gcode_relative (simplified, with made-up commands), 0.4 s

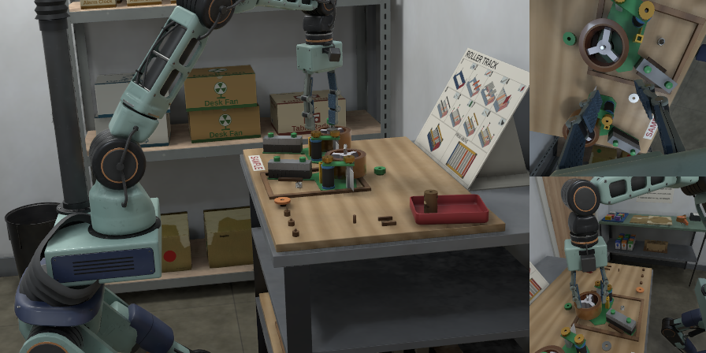R 503 277 154, 1 1 -100, -87 -49 -1, 61. Base. Camera 160 -1558 614, 10 95 -31, 99 -12 -5

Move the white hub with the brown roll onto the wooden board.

G91 G1 X48.1 Y-42.7 Z-17.8 A-0.1 B0.4 C0.0 S71.1
